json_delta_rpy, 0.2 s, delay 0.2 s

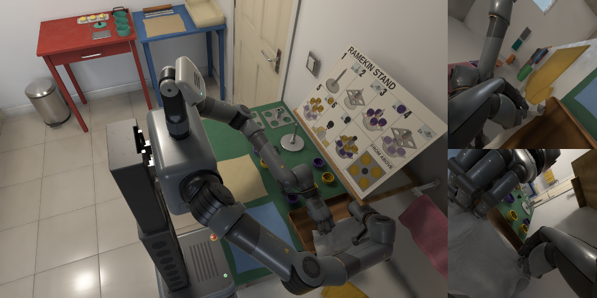R 643 -254 101, 37 8 -93, -1 100 8, 0, tips 16 47 120, 24 58 125, 6 57 124, -13 52 121. L 489 -256 93, 20 -39 -90, 0 92 -39, 0, tips 16 -47 120, 24 -57 125, 6 -57 124, -13 -52 121. Base. Camera 5 -607 1148, 18 62 -77, 95 -30 -1

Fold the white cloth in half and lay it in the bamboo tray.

{"right": {"position": {"x": -0.9, "y": 15.2, "z": -10.2}, "rotation": {"roll": -1.2, "pitch": 1.4, "yaw": -0.3}}, "left": {"position": {"x": -0.7, "y": 16.8, "z": -10.9}, "rotation": {"roll": 1.7, "pitch": 0.4, "yaw": -0.8}}}
